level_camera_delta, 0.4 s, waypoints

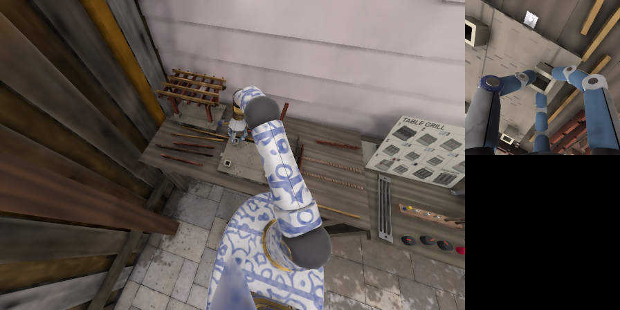R 16 740 516, -8 97 -22, 34 23 91, 31, tips 0 -19 145, 22 11 147, -24 12 146. Base. Camera 824, 0 87 49, 100 0 0

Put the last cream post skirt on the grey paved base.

R499500503494501502485t500500500i494498498m507499498 B500500500
